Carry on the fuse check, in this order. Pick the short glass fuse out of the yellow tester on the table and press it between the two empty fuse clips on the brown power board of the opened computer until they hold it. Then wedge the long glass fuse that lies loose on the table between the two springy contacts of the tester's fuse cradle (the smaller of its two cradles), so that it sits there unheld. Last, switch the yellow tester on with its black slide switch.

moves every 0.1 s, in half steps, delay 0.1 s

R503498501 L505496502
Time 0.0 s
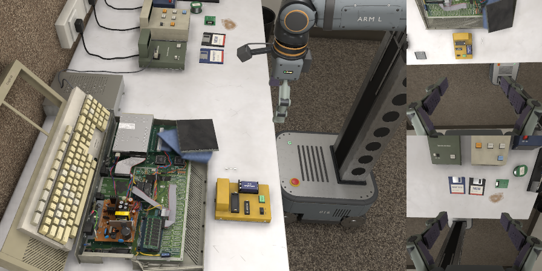C549 R523666574500600500504500600106e601633571 L547650400500600500504500600106e626577387

R503502501 L505500502e503508501
R503512501e497512499 L505510502e500516500
R503526501e497526499 L507524501e500526500
R501542502e498540501 L507540501e501548502
R501556502e500550500 L504556500e503576503
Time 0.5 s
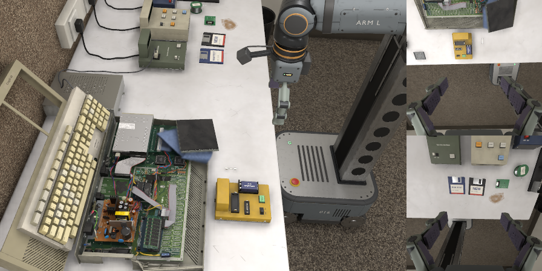C549 R523668574500600500504500600106e601634571 L547653400500600500504500600106e626578387

R501568502e500558500 L504566500e504596505
R503568503e500560500 L504568500e504594505
R503564503e500560500 L505562502e503582503
R503560503e500558500 L505558502e501570502
R503558501e498558501 L505554502e501566502
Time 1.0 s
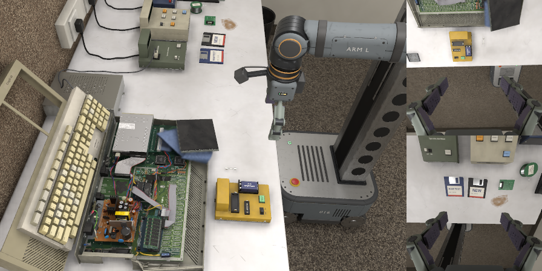C549 R523681574500600500504500600106e601645571 L547666400500600500504500600106e626593388

R503558501e497558499 L505554502e501564502
R503556501e497558499 L504554500e500562500
R501558502e497558499 L504556500e500564500
R501556502e498558501 L504556500e500564500
R501556502e497558499 L505554502e500562500
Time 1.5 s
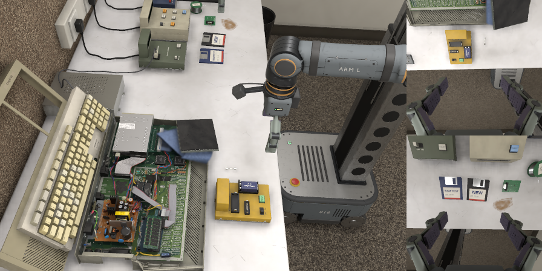C549 R523693574500600500504500600106e601657571 L547677400500600500504500600106e626605388

R503556501e498558501 L505554502e500560500
R503554501e497558499 L505552502e500556500
R503546501e496556500 L505546502e497534497
R503532501e494544500 L505532502e497520497
hold
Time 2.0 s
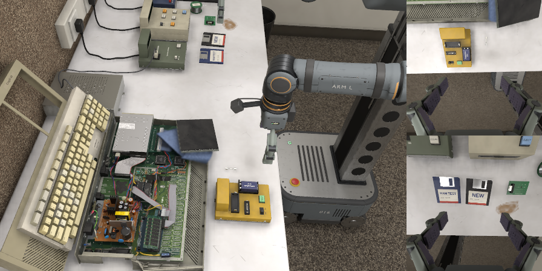C549 R523703573500600500504500600106e601668571 L547688400500600500504500600106e626615388

R502506504
hold
hold
R503500501
L504498500
hold
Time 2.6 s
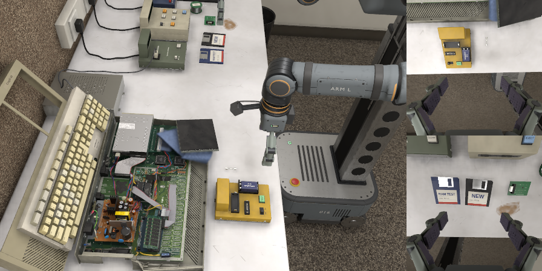C549 R523705574500600500504500600106e601672571 L547689400500600500504500600106e626616387

L502498504501500502460
L492500512499500503460
L477504527500500506460
L454510550500500511460
L434514569499500513460
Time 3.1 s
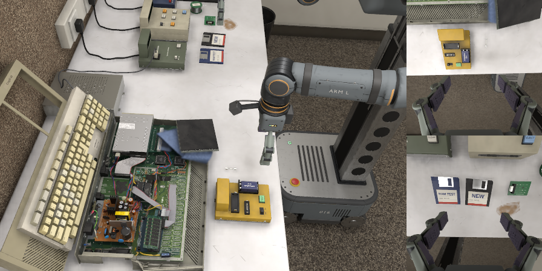C549 R523705574500600500504500600106e601672571 L546690402499600500504500600092e626624389

R501500502 L414518586499500518460
L404520597500500520471
L398520603500500520500
L397520606500500522500
L396520604500500522500
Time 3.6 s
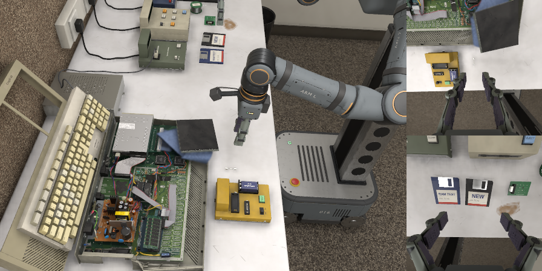C549 R523705574500600500504500600106e601672571 L530694416489599501504499600036e615656408

L398520603499500522500
L397520602499500522500
L398522599499500522500
L402526591500500522500
L408530582500500522500
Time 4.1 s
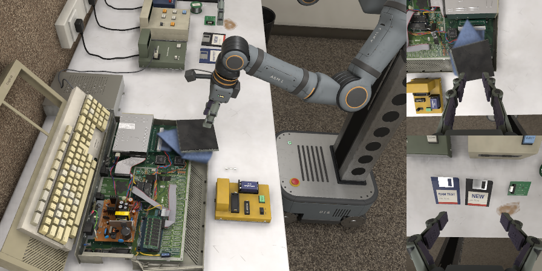C549 R523705574500600500504500600106e601672571 L509698435475597501504500600036e601668434

L415536572500500520500
L420540564500500520500
L424544556499500518500
L429544549501500517500
L443538539500500515500
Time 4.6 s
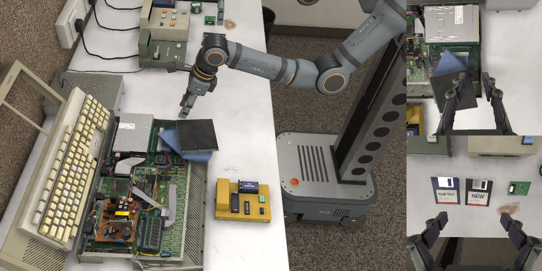C549 R523705574500600500504500600106e601672571 L492706449464593501504500600036e593668450

L459530530
L476516516
L490508508500500504500
hold
hold
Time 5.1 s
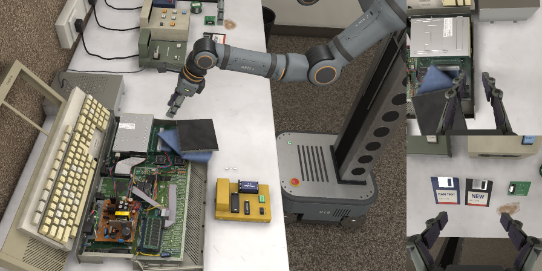C549 R523705574500600500504500600106e601672571 L484711455459591501504500600036e589666455

L502498499501500502500
hold
L502498499
L500500500500500500478
L491510499499500498500
L480522500500500496500
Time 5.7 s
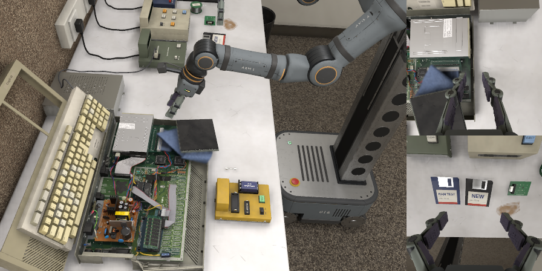C549 R523705574500600500504500600106e601672571 L483712455458591502504500600036e589667455

L471534499499500492500
L468538501499500492500
L477534501500500494500
L486528502
L494524502
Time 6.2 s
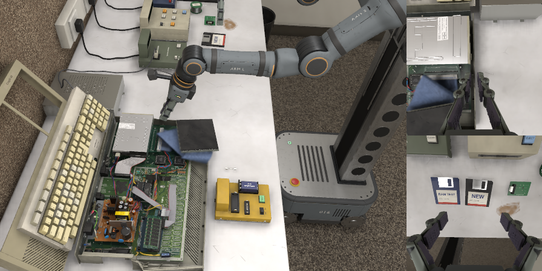C549 R523705574500600500504500600106e601672571 L478719455462593501504500600014e582660456

L498522501
L500522500
L500520500
hold
hold
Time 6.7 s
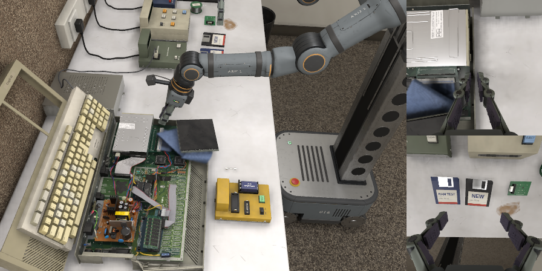C549 R523705574500600500504500600106e601672571 L477723455462593501504500600014e579658457

hold
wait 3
L504496500
hold
hold
hold
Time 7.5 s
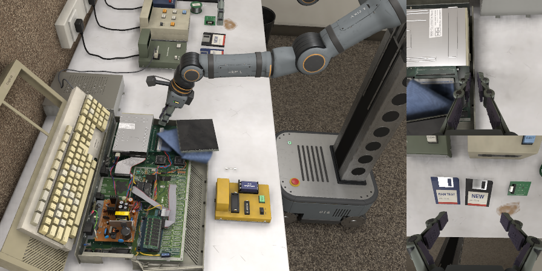C549 R523705574500600500504500600106e601672571 L477724455462593501504500600014e579658457

L504496498500500500486
hold
hold
L503496501
hold
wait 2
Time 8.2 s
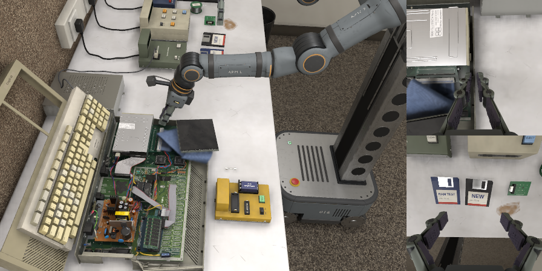C549 R523705574500600500504500600106e601672571 L477724455462593501504500600008e580658457

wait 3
L503498503
hold
L502498506
L503498507
L504498509
L505498511
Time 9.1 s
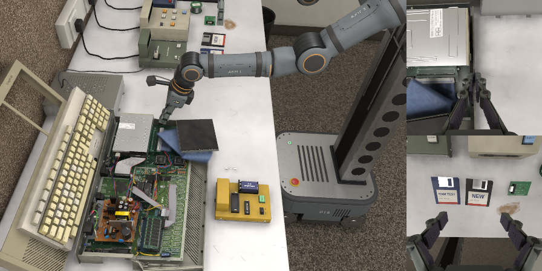C549 R523705574500600500504500600106e601672571 L477724455462593501504501600003e579658457

L503498512
L504498514
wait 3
L504498516
L503498518
hold
hold
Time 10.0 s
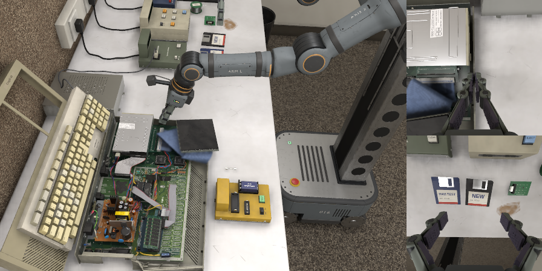C549 R523705573500600500504500600106e601672571 L477724455462593500503501600003e580658457

L504498514
L503498507
L503496503
L504494500
L506490500
L507488501
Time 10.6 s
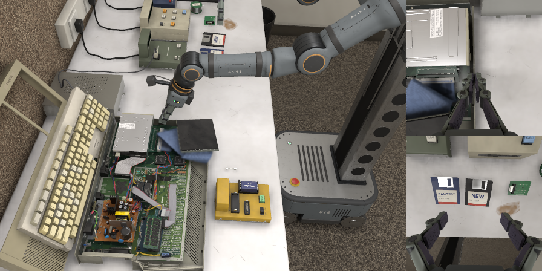C549 R523705574500600500504500600106e601672571 L477724455462593501504501600003e580658457

L510484502
R505496502 L510482502
L510478502
L510476502
R505498502
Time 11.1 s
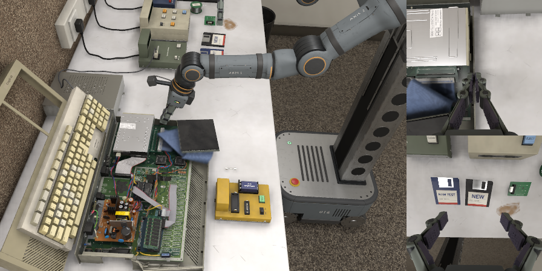C549 R523705574500600500504500600106e601672571 L478724455463593501504500600003e581660457

hold
L501478502
hold
hold
hold
L504478505
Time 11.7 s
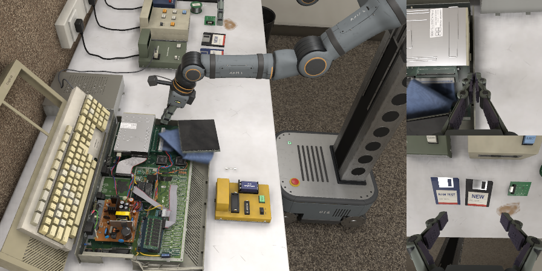C549 R523705574500600500504500600106e601672571 L479723455463593501505500600003e581660456

L507480506
L508482510
L512484512
R505496502 L513484516
R505496502 L514482518
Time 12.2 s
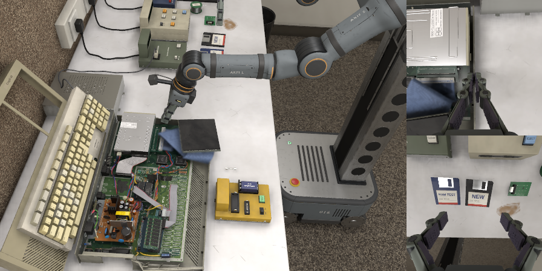C549 R523705573500600500504500600106e601672571 L479722455463593501504501600003e582661456

L511484521
L509484522
hold
hold
L506484510
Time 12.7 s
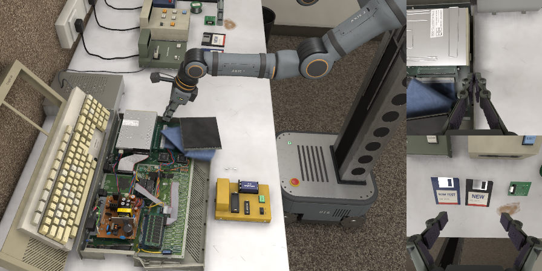C549 R523705574500600500504500600106e601672571 L480722457463593501505501600003e583662458

hold
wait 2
L507484521
L509486531
L510486544
L510486550
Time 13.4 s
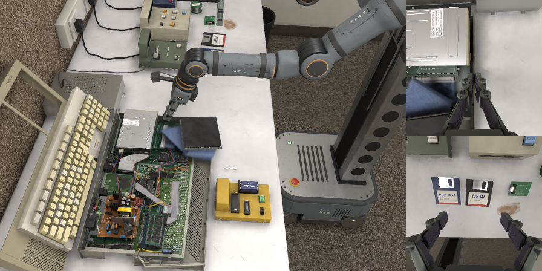C549 R523705573500600500504500600106e601672571 L480722458463593501505501600003e584662458

L511486556
L509486563
L509486572
L508484577
L508484581
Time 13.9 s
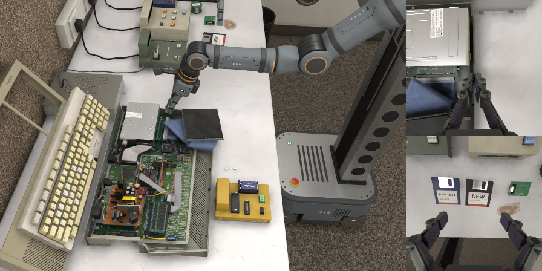C549 R523705573500600500504500600106e601672571 L481723467463593500504501600003e585663464

L508484581
L508484581
L508484581
L508484581
L508484581
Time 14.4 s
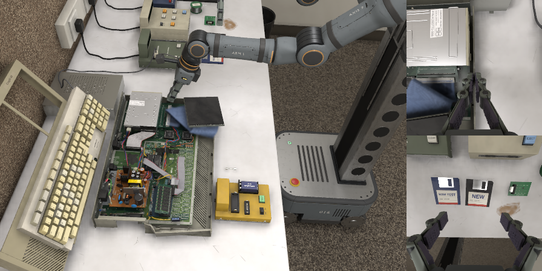C549 R523705573500600500504500600106e601672571 L482723481463593500503501600003e585662472

L506484582
L506484582
L505484580
L508484575
L507486562
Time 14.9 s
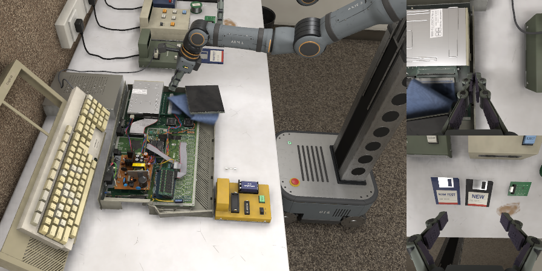C549 R523705574500600500504500600106e601672571 L482723495463593500503501600003e584659479

L507488547
L505492533
L506496524
L504494516
hold
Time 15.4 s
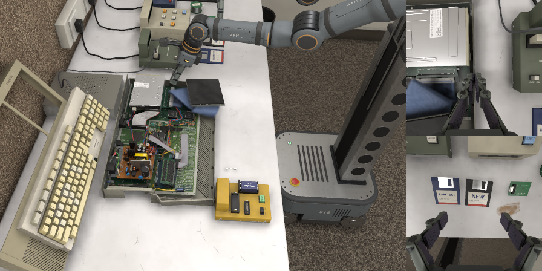C549 R523705574500600500504500600106e601672571 L483724502463593500503501600003e583657483

hold
hold
R497486503500500504500 L505494507503502501510
R491474504500500511500 L505494502
R486464504500500515500 L504494500
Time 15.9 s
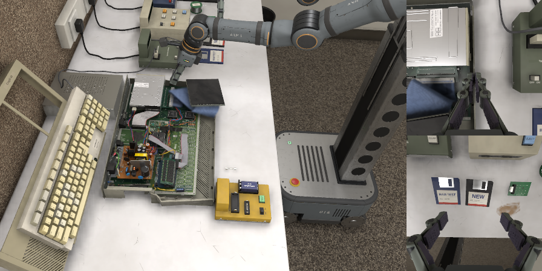C549 R523704573499600500504500600106e601672571 L483724502463593500503501600003e582656483

R484460502501500517500 L506496498500502500523
R485460500501500517500 L507488495
R484458498501500517500 L507468495
R484458498501500517500 L507442495
R487458499500500515500 L509442496
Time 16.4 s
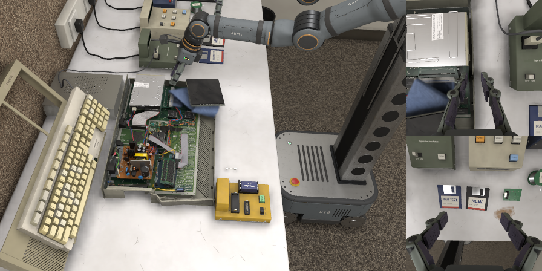C549 R520698574490599500504500600106e601672571 L483721503463593501504500600030e583657483

R492468501500500511500 L508458499
R496480500
hold
hold
hold
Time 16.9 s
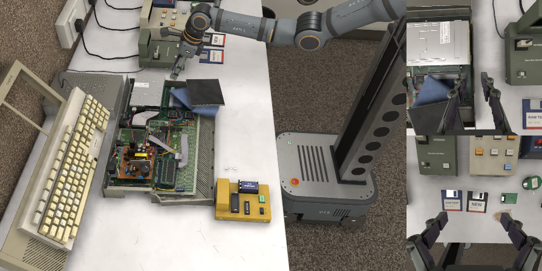C549 R518692574483598501504500600106e601672571 L484714502463593501504500600030e585659484

hold
hold
hold
hold
R504496498
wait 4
R502498499
R502502499
hold
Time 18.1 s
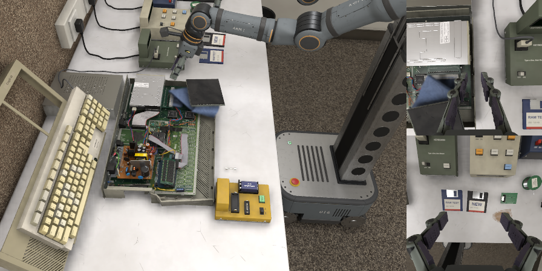C549 R518692574483598501504500600106e601672571 L484714502463593501504500600030e585658484

Re498506501 Le497504499
R502500499
hold
R502498499
hold
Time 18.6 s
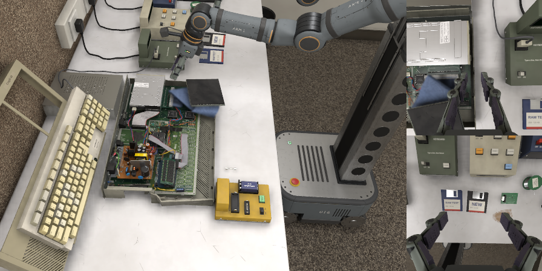C549 R518693574483598501504500600106e601673571 L484714502463593501504500600030e585659484

hold
R497486499500500506500 L500486489
R494474500500500511500 L497472477
R491462499500500515500 L494454459
R491458499501500517500 L495442441501500502500
R491456499501500517500 L496446417
